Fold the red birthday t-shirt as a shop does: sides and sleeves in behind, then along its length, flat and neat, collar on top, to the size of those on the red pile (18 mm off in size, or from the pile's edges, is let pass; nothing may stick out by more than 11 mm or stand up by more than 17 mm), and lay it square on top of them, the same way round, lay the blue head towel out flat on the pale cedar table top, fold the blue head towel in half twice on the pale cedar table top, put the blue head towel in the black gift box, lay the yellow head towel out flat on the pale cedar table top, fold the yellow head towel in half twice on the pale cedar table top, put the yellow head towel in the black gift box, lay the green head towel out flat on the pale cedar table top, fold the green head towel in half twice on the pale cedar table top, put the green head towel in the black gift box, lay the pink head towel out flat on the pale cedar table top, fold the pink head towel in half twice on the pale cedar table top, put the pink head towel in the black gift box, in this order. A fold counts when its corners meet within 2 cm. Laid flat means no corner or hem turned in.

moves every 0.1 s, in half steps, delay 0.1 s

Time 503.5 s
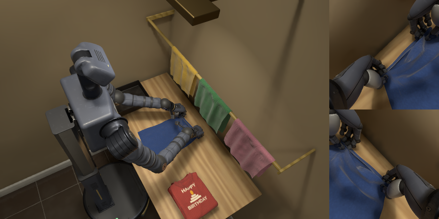C555 R567865454507600506572491569000t516543621i521558624m504559624r488557622l472559610e503796372 L545865493509600503406509467005t516457621i521438624m504436624r488439622l472438609e441797480

R498512495499500502500 Lt500493497i500507498m500504499l500501500
R498512495m500497499l500499500 Ll500501500
Lr500501500
R500512496497500501500
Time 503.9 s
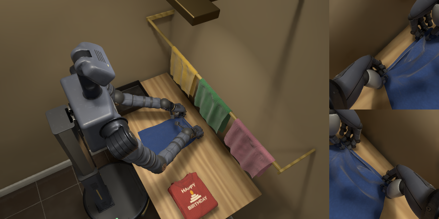C555 R567865454507600507572490569000t516544621i521558624m504558624r488555622l473557610e503796371 L545865493509600503406510467004t516457621i521439624m504437624r488441622l472439609e440798480

hold
Rt500506498m500497500
Ri499493498
Rr500499500
Rl500499500
Rt500507497m500497499
Ri500493498
R498510495 L493512501
R499504493 L490506502
R497496492496502503500r500499500 L488496501500500504500
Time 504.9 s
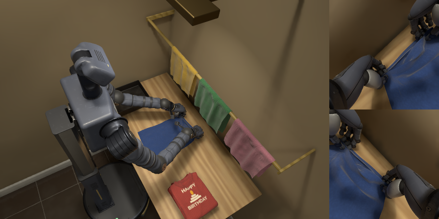C555 R567865454507600507572490569000t516544621i521558625m504556624r488554622l472556610e503797371 L544865493509600503406509467004t516457621i521439624m504437624r488441622l472439609e440798480

R495484491496502505500i499492498l500499500 L488484501499500506500
R492470489496500505500 L486472498497500505500l500501500
R486462487t501508498m500498500 L481464493498500504500t501494498
R479462484498500504500r500499500 L476462489e473502520
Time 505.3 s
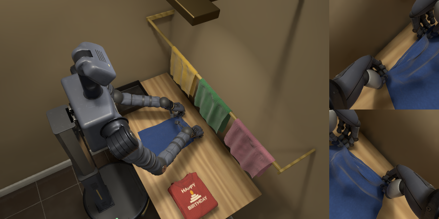C555 R566860452504600504572494569000t516543621i521557625m504556624r488553622l472555610e502797367 L542861492506600502406506467002t516456621i521439624m504438624r488441622l472439609e436799481

R474464481t501509497i500492497m500497499l500499500 L472462485499500502500e472498531
R472464480497500501500t501509497i499491497r500498500l500498500 L468464483498500504500m500503499e470498530
R467468480497500501500i499490497m501496499 L466468482r500501500e469502519
R465468479 L465470479498500504500
